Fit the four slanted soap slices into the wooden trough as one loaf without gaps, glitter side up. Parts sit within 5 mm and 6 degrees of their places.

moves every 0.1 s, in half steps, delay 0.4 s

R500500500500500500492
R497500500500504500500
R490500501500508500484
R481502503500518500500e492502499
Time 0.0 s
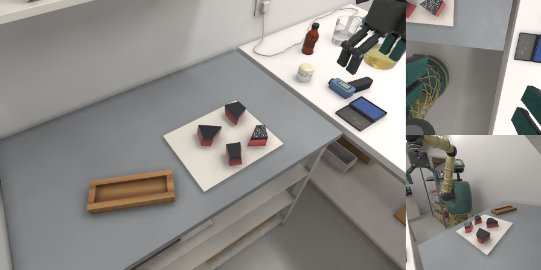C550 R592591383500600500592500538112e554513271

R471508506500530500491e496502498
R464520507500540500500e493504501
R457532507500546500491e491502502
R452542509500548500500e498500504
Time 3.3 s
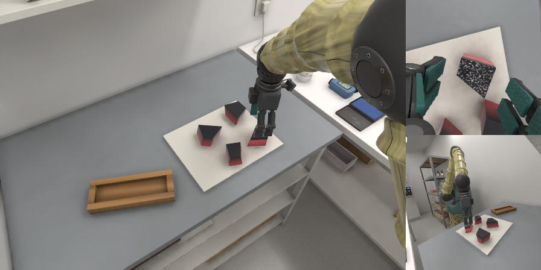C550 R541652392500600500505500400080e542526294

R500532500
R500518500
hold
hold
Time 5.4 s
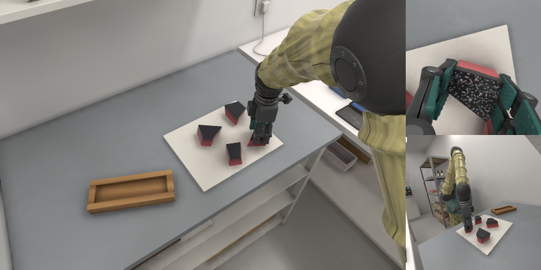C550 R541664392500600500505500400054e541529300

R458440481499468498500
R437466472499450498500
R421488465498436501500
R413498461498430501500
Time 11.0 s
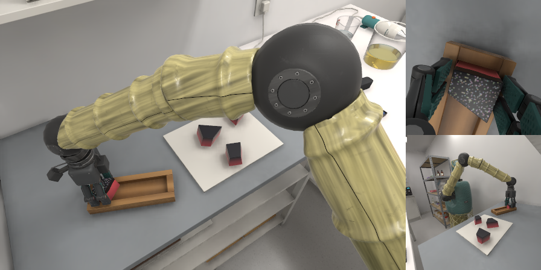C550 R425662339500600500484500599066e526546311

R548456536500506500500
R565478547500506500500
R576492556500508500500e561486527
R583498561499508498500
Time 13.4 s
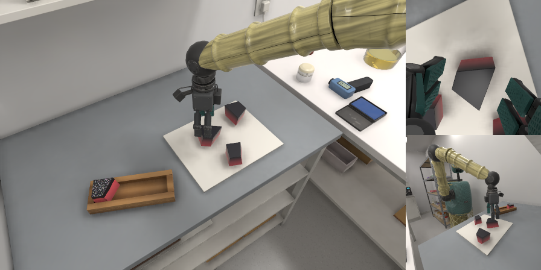C550 R497652392500600499510501599080e580537328

R500530500500500500491
R499542498
R497544500500500500486
R500536500
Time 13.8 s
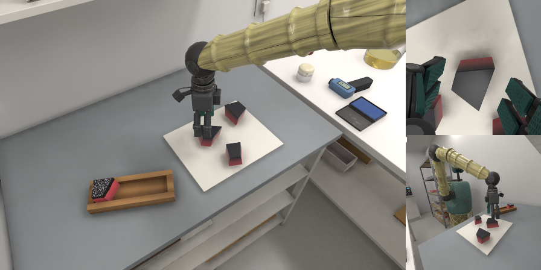C550 R496652392500600500510500599080e580537328

R500528500
R500514500
hold
hold
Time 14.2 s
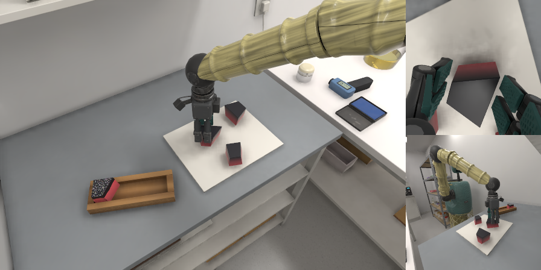C550 R496661392500600500510500599065e577539330

R500498500500500500460
R500500500500500500460
R499500498500500500460
R499500498500500500460
R500500500500500500490
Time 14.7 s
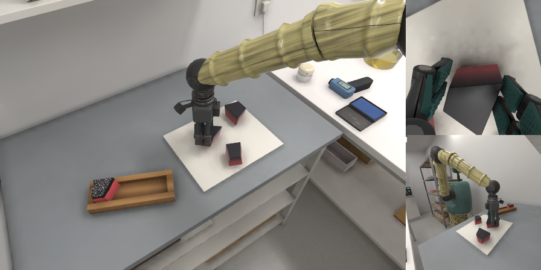C550 R496664392500600500510500599065e576541331

R500500500500500500490
R500500500500500500490
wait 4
R500486500
R500468500
R499440498
R497422497500502500500e520476478
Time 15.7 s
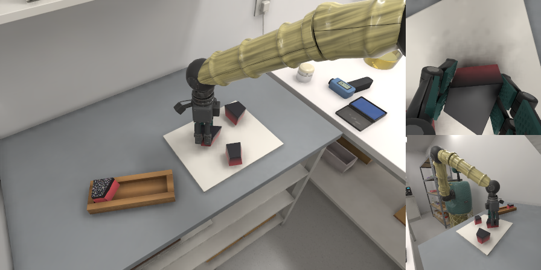C550 R496664392500600500510500599054e576541332

R492422491500512500500e511474473
R486436486500520500500
R476462481500532500500
R471484475499540498500
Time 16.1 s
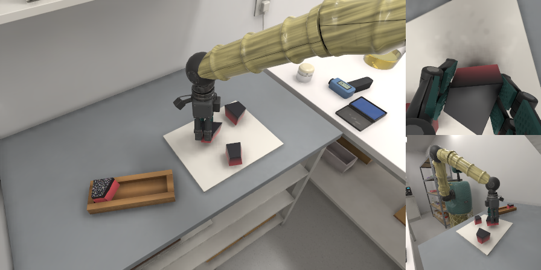C550 R496660392500600500510500599054e578538329

R468496472499544498500
R467498473500548500500
R467498470501550502500
R467498470500548500500
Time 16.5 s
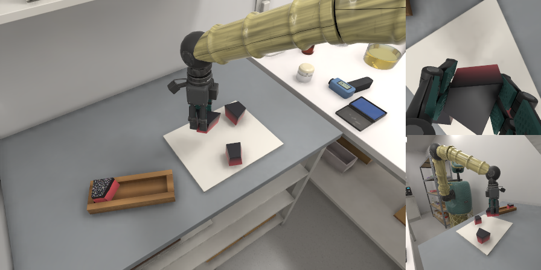C550 R493644389500600500526500597054e578533322

R467498470500548500500
R467500470500548500500
R466500469500548500500
R467498470500546500500
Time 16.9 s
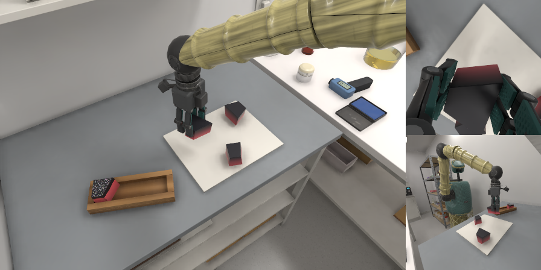C550 R486644383500600500558500581054e567529314

R468498472500546500500
R467498470500548500500
R467498470500548500500e454498458
R467498470500548500500e468500472
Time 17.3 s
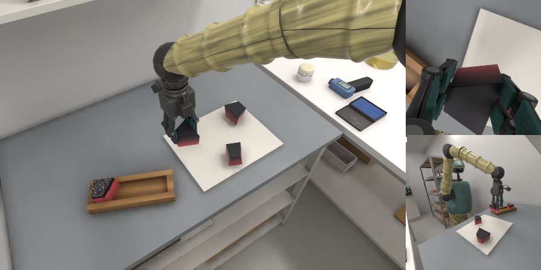C550 R479644377500600500584500555054e555527305

R467498470500548500500e487500487
R468500472500548500500e496500498
R467500470500550500500e498502501
R466500469500548500500e498502501
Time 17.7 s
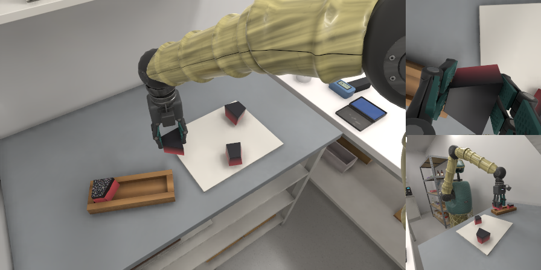C550 R473644371500600500597500526054e544526296

R467498470498548501500e498502501
R468498472498548501500e498502504
R468500472500548500500e498502504
R467500470500548500500e498504504
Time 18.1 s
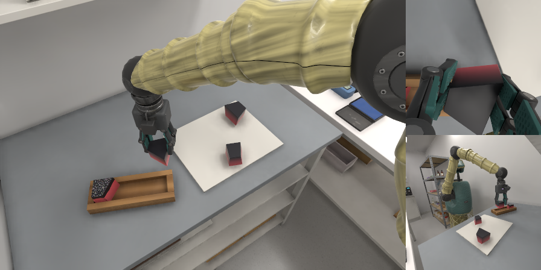C550 R465644364500600500599500484054e542526294

R466498469500548500500e498504504
R467496470501548502500e495504504
R468498472500550503500e495504504
R467500470498550501500e495506507
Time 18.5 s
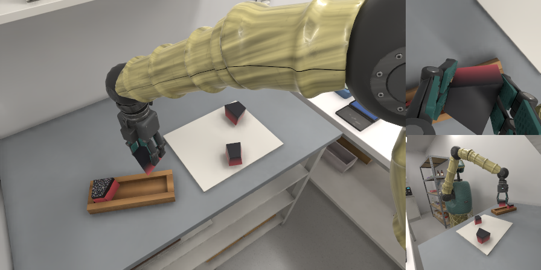C550 R459644358500600500588500453054e541527294

R468504472500548500500e492508509
R468508472500546500500e490508506
R471514472498542501500e481508495
R475518476498538501500e478510492
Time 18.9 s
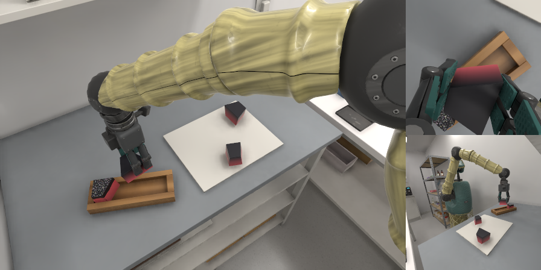C550 R450644351500600500561500421054e539528294

R483514483500526500500e487508500
R489508491500516500500e496504508
Re501502507
hold
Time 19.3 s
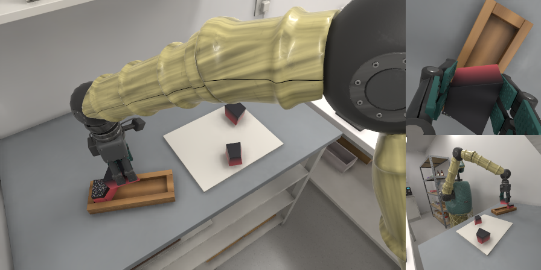C550 R444646345500600500531500405054e536529295

hold
hold
R500514497
R500530497
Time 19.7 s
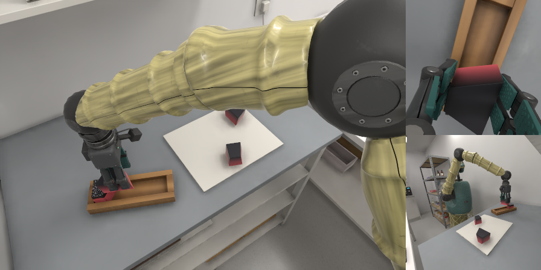C550 R441648342500600500517500401054e534531295

R500538500e492512512
R500534500500502500500e499514524
R502526499e505512527
R502516499e506508523
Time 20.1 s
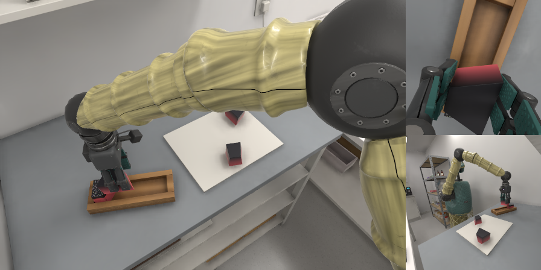C550 R441649342500600500517500401054e534531296

R502510499e504506515
R500508500
R500506500
R500506500
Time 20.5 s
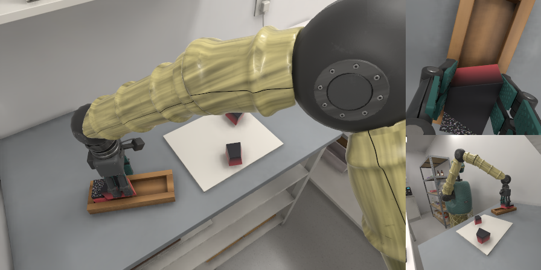C550 R441657342500600500516500401054e533534300

R500510500
R500514500
R500514500
R500510500
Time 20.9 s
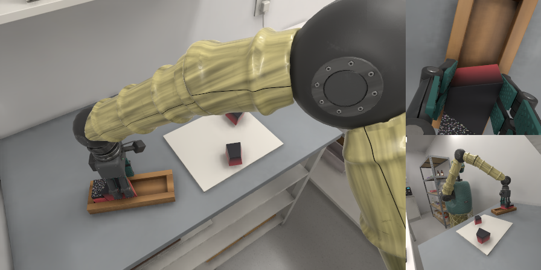C550 R441659342500600500516500401054e533535302

hold
hold
R500502500500500500512
hold
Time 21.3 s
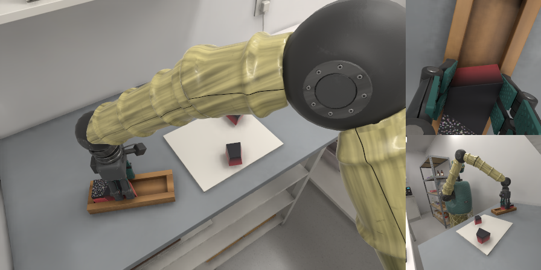C550 R441662342500600500516500401054e532536302

hold
hold
R499492498
R499478498
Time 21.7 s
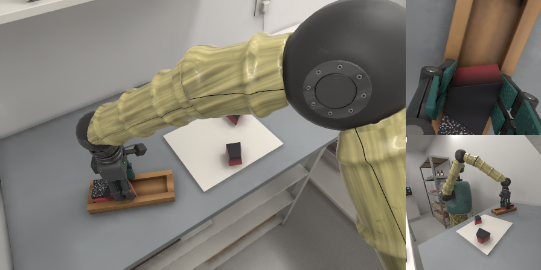C550 R441662342500600500516500401055e532536302

R506456501500500500514
R515434506e535474492
R534432513e550470497
R558450522e559470502
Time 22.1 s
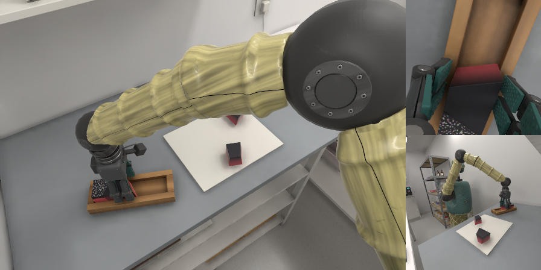C550 R441661342500600499516500401066e532536302

R577472530e566474507
R593488537e571476513
R601496540e572478515
R603500539e574482514
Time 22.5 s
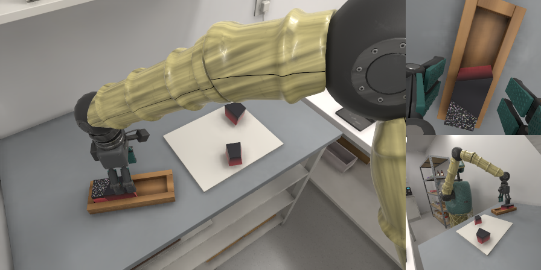C550 R445650343500600500516500401080e539531300

R603502539e574486514
R604500541500498497500e576486512
R603498539e574488511
R604500541e574492511
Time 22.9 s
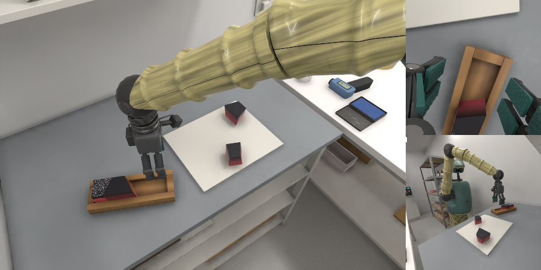C550 R467646352499600500516500401080e555525303

R603502542e573494509
R601508540e570498509
R596516537e564502511
R588524533e553506513
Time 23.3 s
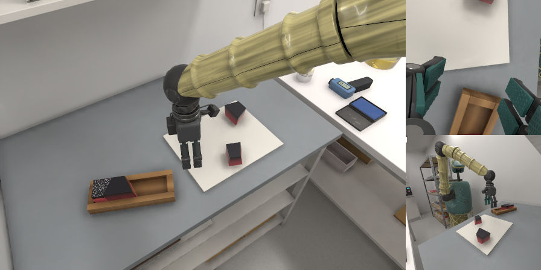C550 R490646361500600500517500401080e572522306

R567522527e537504510
R543516517e524504506
R520506509e510500502
R508502504
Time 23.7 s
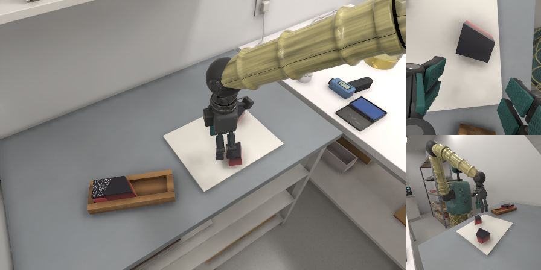C550 R511649370499600499517500401080e588522309

hold
hold
hold
R499514498
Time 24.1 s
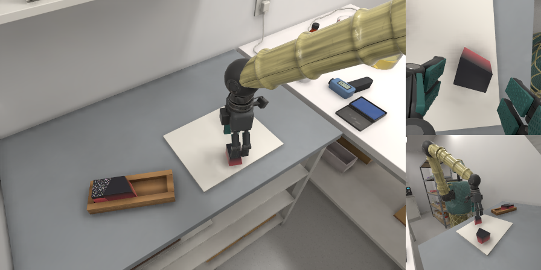C550 R520652373500600500517500401080e594523311

R499532498500500500491
R499544498
R499546498500498500485e487514522
R499538498e491512518
R500526500e492508512
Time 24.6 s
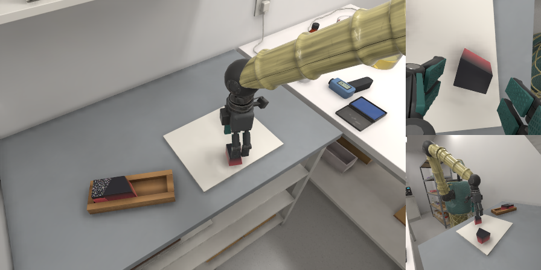C550 R520652373500600500517500401080e594523311

R500514500e497504505
hold
hold
R500498500501500502460
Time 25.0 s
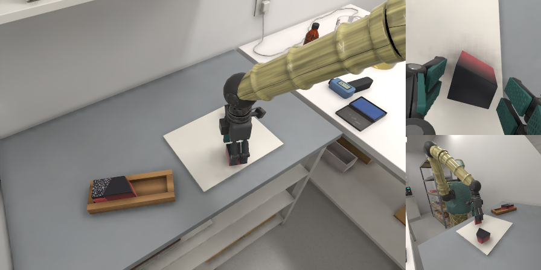C550 R520662373500600499518499402070e590526315

R499498498500500500460
R499498498500500500460
R500500500500500500490
R500500500500500500490
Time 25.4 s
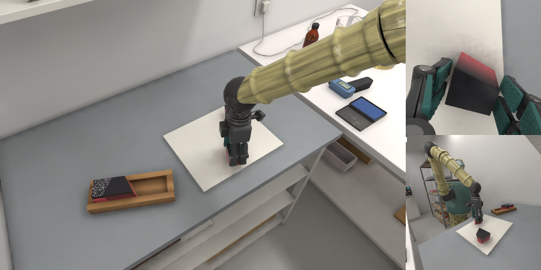C550 R520664373500600500518500402065e590527316

R500498500500500500490
hold
hold
hold
hold
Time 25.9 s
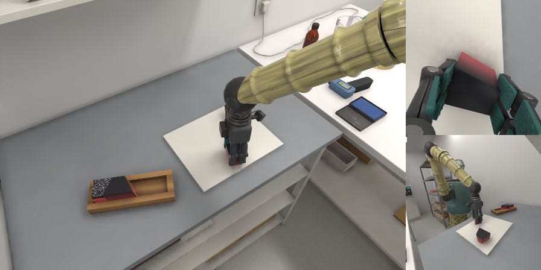C550 R520664373500600500518500402054e590527316

R500486500
R500468500
R499442498e522484476
R495422497500496500500e531480472
R489422493500484500500e530484477
R481438490499470498500e528494490
R468464487499454498500e522508510
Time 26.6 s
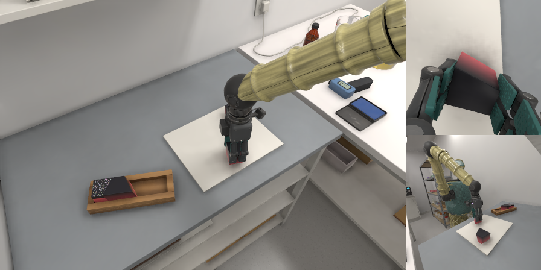C550 R520661373500600500518500402054e591526315

R463486484500440500500e516518526
R458498481500434500500e513522534
R456498479500430500500e511526538
R454500479500428500500e506528539
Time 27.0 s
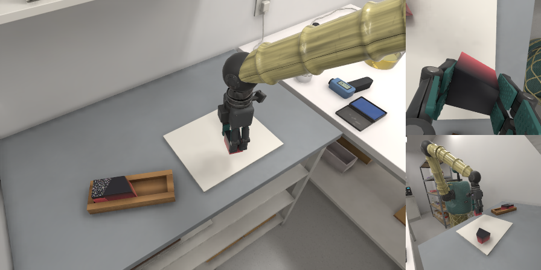C550 R518647372500600500526500404054e598522310

R455500478498430501500e504530539
R455500478498430501500e501530538
R455500478500428500500e498530538
R455500480500430500500e494530536
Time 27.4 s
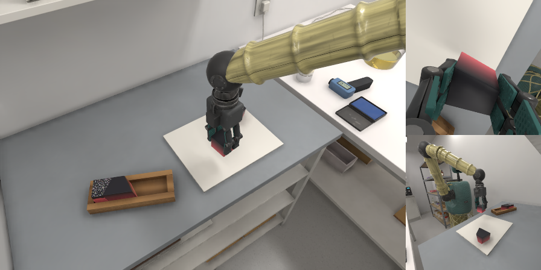C550 R509643368500600500572500430054e600527316

R455500478498428501500e491532536
R455500478498428501500e488532536
R455498478500428500500e485532536
R454500479500430500500e483532533
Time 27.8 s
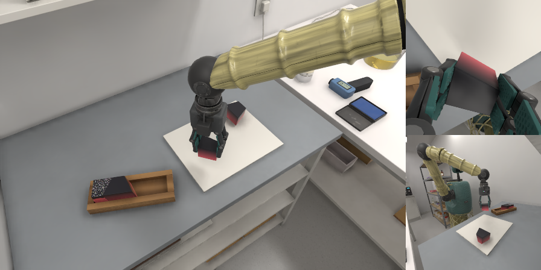C550 R499644363500600500598500478054e600533325

R455500478500430500500e480532532
R455500478500430500500e479532531
R455500478498428501500e476532531
R455500478498428501500e475532529
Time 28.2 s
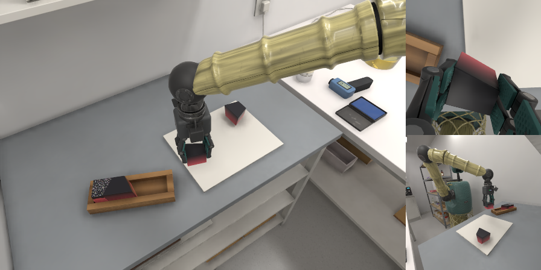C550 R490643359500600500597500526054e597540332

R454500479500430500500e473532527
R455504478500430500500e469534526
R456508479500430500500e468534524
R461516481498436501500e470534523
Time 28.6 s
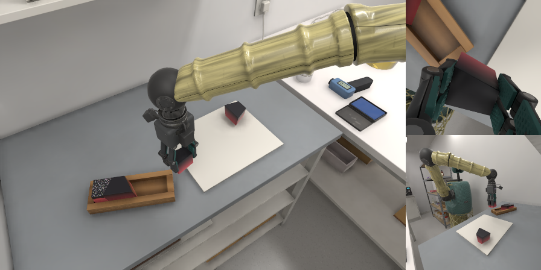C550 R481643354500600500569500572054e592547339

R466520484498446501500e473532520
R477514488500462500500e480522514
R485506492501476502500
R493502495
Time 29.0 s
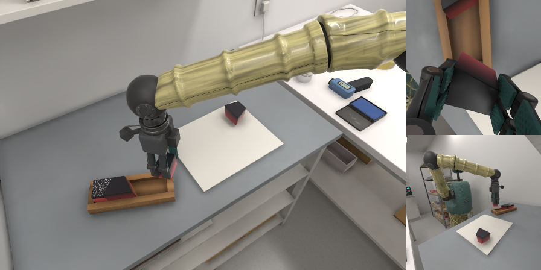C550 R470644349501600500515500599054e585554345

hold
R500500500500500500500
hold
R499500498
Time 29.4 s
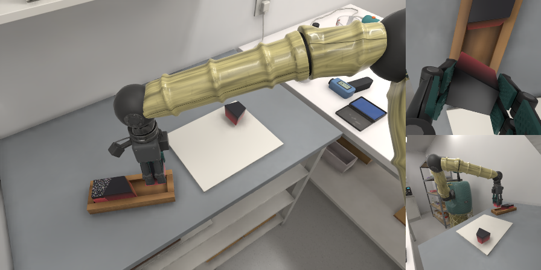C550 R464648346500600500484500599054e580559348

R499514498
R499528498
R499534498
R500532500e493518511
R502526499
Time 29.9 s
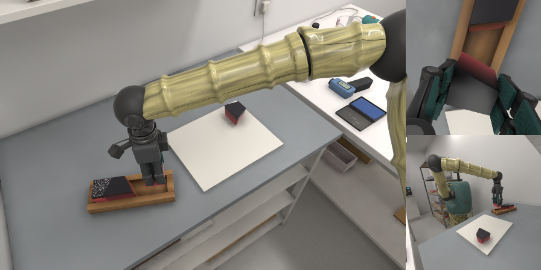C550 R464648346500600500483500599054e580559348

R502518499
R499510498
R499506498
R500506500
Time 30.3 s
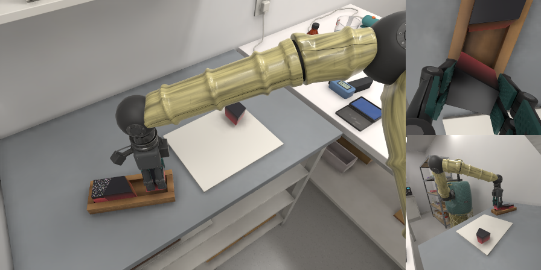C550 R464655346500600500483500599054e579562349

R500508500
R500510500
R500514500
R500514500
